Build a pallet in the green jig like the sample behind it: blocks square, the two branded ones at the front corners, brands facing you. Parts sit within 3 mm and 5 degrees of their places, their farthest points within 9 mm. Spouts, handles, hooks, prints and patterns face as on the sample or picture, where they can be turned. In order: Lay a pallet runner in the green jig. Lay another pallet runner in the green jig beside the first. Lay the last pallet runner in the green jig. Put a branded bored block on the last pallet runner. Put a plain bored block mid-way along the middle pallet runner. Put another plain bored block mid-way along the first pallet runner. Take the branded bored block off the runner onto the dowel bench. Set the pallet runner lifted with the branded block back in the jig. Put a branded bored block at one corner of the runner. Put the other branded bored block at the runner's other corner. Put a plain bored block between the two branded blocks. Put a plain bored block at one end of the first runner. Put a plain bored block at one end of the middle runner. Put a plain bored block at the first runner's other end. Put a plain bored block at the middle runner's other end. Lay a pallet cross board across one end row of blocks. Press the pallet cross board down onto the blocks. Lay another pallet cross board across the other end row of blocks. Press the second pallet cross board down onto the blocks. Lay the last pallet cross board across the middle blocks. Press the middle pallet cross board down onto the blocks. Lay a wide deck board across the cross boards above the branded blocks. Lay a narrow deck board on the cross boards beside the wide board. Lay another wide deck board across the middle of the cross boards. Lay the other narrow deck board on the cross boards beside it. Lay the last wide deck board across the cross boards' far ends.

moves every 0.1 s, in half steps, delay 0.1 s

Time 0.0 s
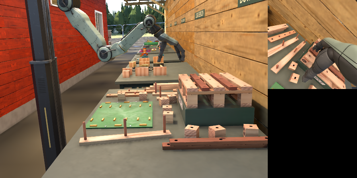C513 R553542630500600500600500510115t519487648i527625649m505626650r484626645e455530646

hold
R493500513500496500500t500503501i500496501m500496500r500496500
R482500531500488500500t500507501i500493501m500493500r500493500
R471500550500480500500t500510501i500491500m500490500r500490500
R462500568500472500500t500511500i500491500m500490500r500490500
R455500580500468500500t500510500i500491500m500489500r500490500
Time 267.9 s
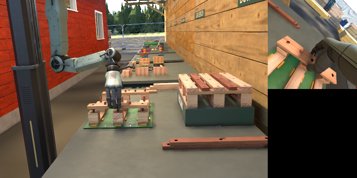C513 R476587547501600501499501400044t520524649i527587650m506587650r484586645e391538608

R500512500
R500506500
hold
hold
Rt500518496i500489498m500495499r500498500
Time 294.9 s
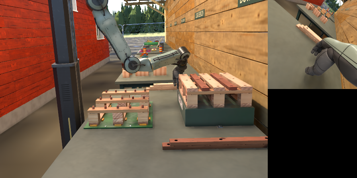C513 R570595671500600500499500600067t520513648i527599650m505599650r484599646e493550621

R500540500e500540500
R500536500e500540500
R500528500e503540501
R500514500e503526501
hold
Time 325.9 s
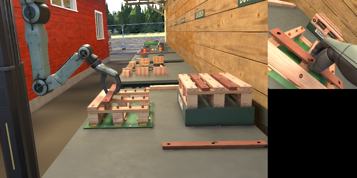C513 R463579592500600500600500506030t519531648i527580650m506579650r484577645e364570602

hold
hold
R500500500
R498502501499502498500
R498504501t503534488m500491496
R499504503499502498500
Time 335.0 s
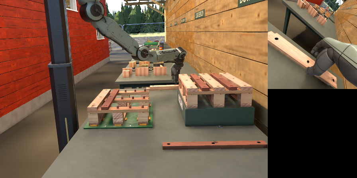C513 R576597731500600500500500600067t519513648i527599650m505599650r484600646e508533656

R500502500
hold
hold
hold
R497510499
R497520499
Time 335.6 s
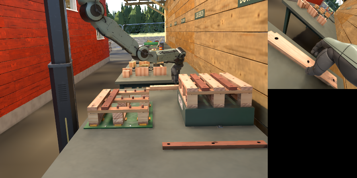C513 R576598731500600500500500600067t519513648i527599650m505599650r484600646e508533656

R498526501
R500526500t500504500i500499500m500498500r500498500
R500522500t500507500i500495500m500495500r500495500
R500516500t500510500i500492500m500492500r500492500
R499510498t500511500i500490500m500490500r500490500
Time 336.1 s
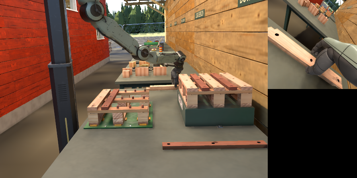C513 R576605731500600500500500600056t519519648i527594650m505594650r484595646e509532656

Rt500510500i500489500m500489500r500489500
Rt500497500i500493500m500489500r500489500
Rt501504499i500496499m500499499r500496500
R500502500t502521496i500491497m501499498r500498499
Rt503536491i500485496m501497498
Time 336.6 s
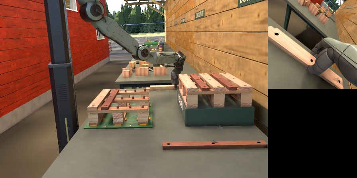C513 R576605731500600500500500600046t520522648i527587650m505587649r484584646e509532656

R500496500t503537490i500482496m500493498r500496499
R500480500i500478495m500490498
R499462498t502535490m500489497
R496442489500504500500
R493432479498508501500
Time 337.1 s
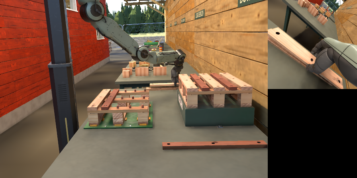C513 R575598730500600500501500600044t521524649i528588650m505587650r484585645e507535655

R488440466500512500500
R487452456500516500500
R483462447499518503500
R482470436499522503500
R479478429501526502500
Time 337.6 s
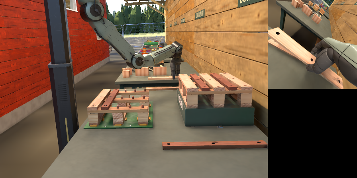C513 R571585717500600500517500598044t521524649i528588650m505586650r484585645e498547646

R479484433500524500500
R481488441498520501500t501535489m501491497r501495499
R487496456498516501500
R493504473498512501500
R497506484
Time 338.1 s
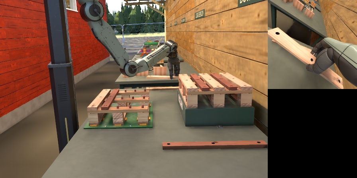C513 R567583703500600500535500594044t521524648i528588650m506587650r484585646e488556638

R497504491501502502500
hold
hold
R500498500498500501500
hold
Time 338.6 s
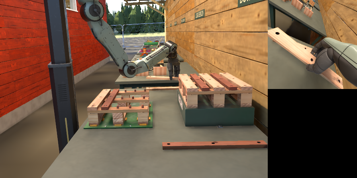C513 R566583701499600500536500593044t521524648i528588650m506587650r484585646e488556637

hold
hold
B497500500
B488500498
B477500495
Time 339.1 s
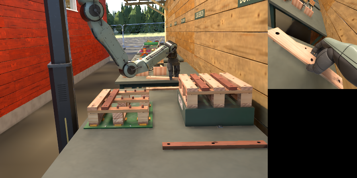C513 R565584701499600500536501593044t520524648i528588650m506587650r484585646e486556637

R493494498501500497500 B467500491
R493494498t500535490 B458500489
B451501488
B447501486
B445501487
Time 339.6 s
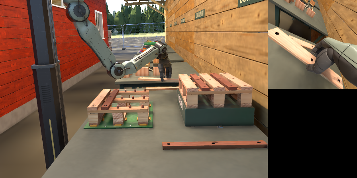C513 R545584690500600500540500592044t520524649i528588650m506587650r484585646e463556629

B445501488
B447501489
B452500490
B459500492
B468500492
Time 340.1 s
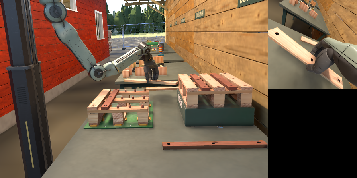C513 R520583680500600500543500590044t520524649i528588650m506587650r484585646e436556622

B478500493
B489500497
hold
hold
hold
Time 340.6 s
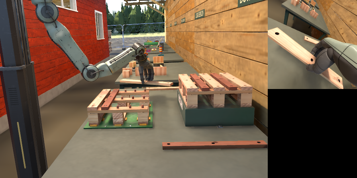C513 R515584677500600500545500589044t520524649i528588650m506587650r484585646e430556620

hold
R497496499
hold
hold
R500496500
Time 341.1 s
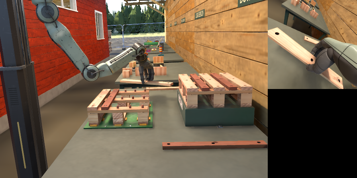C513 R515584677500600500545500590044t520524649i528588650m506587650r484585646e431556620

R497480495500502500500
R492462484500506500500
R484458461500514500500
R474464439500522500500
R466476423500528500500
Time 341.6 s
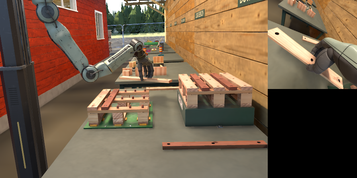C513 R512575669500600500554499584044t520524649i528588650m506587650r484585646e427558617

R464486413500532500500
R462492409499534503500
R462494409499534503500
R463494411498534501500
R463494411498534501500
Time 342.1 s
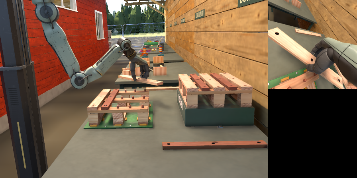C513 R502572645501600501578499563044t520524649i528588650m506587650r484585646e412565609

R460494410498534501500
R460494409499534503500
R462494409499534503500
R464494409498532501500
R462496409498532501500
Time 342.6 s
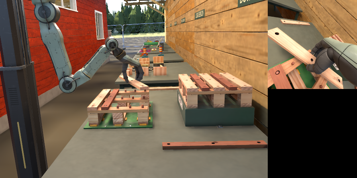C513 R491570619501600501594499535044t520524649i528588650m506587650r484585646e398568603

R462496409498534501500
R462500409498534501500
R464506413498534501500
R471520428498528501500
R476532445496520502500
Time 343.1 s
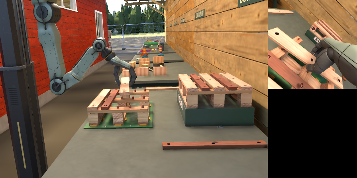C513 R482572596501600501600499505044t520524649i528588650m506587650r484585646e386570602

R486538469497512504500
R494534487498506501500
R499524494
R499514498
R500508500
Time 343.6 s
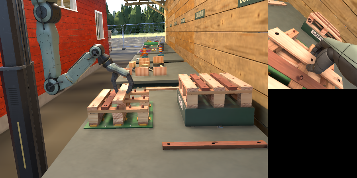C513 R480579592500600500600500499044t520524649i528588650m506587650r484585646e379570604

hold
hold
hold
R497502499
R495504498501500502500
R495504498
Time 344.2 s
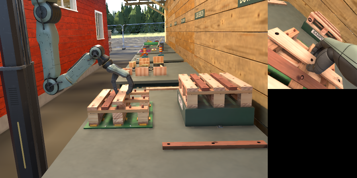C513 R479581591500600500600500499044t520524649i528588650m506587650r484585646e379570604

R497504499
R497508499
R497510499
R500510500
R500508500
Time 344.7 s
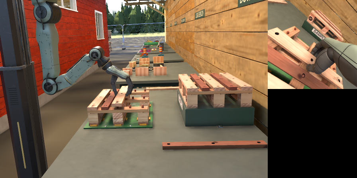C513 R479583591500600500600500499044t520524649i528588650m506587650r484585646e377570605

R500508500
R500508500
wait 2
R500500500
hold
R500500500
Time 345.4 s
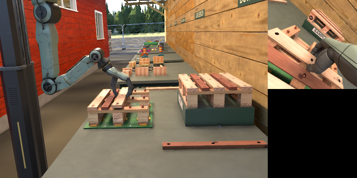C513 R479585591500600500600500499044t520524649i528587650m506587650r484585646e376569605

R500506500
R500514500
R500516500
R500514500
R500512500
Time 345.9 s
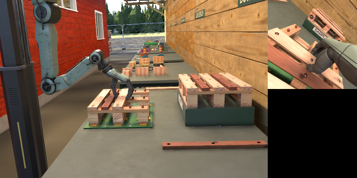C513 R479587591500600500600500499044t520524649i528587650m506587649r484585646e374569605

R500514500t501527493i499484496m500493498r501496499
R500508500t500509498i500495499m500498499r500498500
R500502500t500499500i500501500m500501500r500501500
R500500500
R500498500i500501500m500501500r500501500
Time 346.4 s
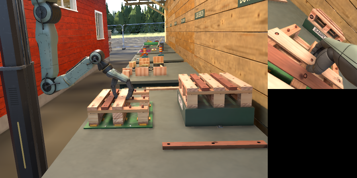C513 R479587591500600500600500499048t520522648i528589650m506588649r484586646e375569605

R503494501t499500500i500501500m500501500r500501500
R504488498t500498500i500503500m500503500r500503500
R506476489500504500500t500494500i500506500m500506500r500508500
R508468474500508500500i500504500m500505500
R514472449500518500500t500498500i500501500m500502500
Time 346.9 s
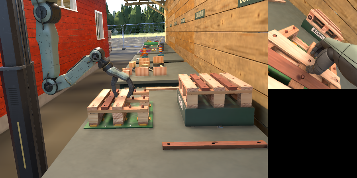C513 R480582588500600500600500496058t520517649i528594650m505594649r484593646e379570604

R520480424500526500500t500503500i500498500m500499500r499500500
R522490410500530500500t500507500m500499500
R524496405498534501500t500502500r500499500
R525500402498536501500t500501500
R526500400498536501500t500499500
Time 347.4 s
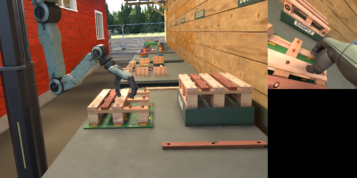C513 R486579564500600501594501467053t520520649i528593650m506593649r484593646e391569599

R526500400498536501500
R526500400497536499500
R526500400497536499500
R524500400497536499500
R524500400497536499500
